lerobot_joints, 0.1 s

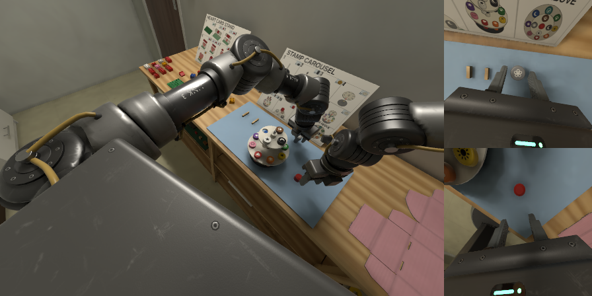R joints 108 14 -118 119 -62 5 -26, 435 -117 108, 0 0 -100, 61 -79 0, 44. L joints 94 -7 -121 62 -49 1 -38, 666 -33 56, 35 -15 -93, -39 -92 0, 45. Torso joints 674. Camera 110 38 597, 47 30 -83, 54 -84 0
{"right_j1.pos": 108.1, "right_j2.pos": 14.1, "right_j3.pos": -117.6, "right_j4.pos": 118.7, "right_j5.pos": -61.8, "right_j6.pos": 4.8, "right_j7.pos": -26.0, "right_grip.pos": 40, "left_j1.pos": 94.1, "left_j2.pos": -7.2, "left_j3.pos": -121.2, "left_j4.pos": 61.6, "left_j5.pos": -49.1, "left_j6.pos": 1.1, "left_j7.pos": -38.5, "left_grip.pos": 41, "t1.pos": 673.7}

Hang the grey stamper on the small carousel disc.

{"right_j1.pos": 108.1, "right_j2.pos": 14.1, "right_j3.pos": -117.6, "right_j4.pos": 118.8, "right_j5.pos": -61.8, "right_j6.pos": 4.8, "right_j7.pos": -26.0, "right_grip.pos": 40, "left_j1.pos": 94.2, "left_j2.pos": -7.2, "left_j3.pos": -121.2, "left_j4.pos": 61.6, "left_j5.pos": -49.1, "left_j6.pos": 1.2, "left_j7.pos": -38.5, "left_grip.pos": 23, "t1.pos": 673.7}
